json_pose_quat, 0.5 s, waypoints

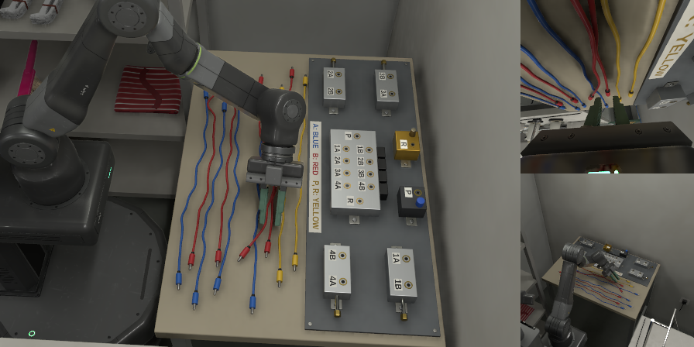R 573 -150 847, -7 -71 -70, 100 -10 1, 20. Base. Camera 584 -811 1948, -3 57 -82, 100 5 0
{"arm": {"position": [0.573, -0.150, 0.847], "rotation": [0.260, 0.685, 0.619, -0.283], "gripper": 0.020}, "base": [0.000, 0.000, 0.000]}

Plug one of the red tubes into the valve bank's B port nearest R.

{"arm": {"position": [0.570, -0.185, 0.821], "rotation": [0.256, 0.686, 0.617, -0.287]}}
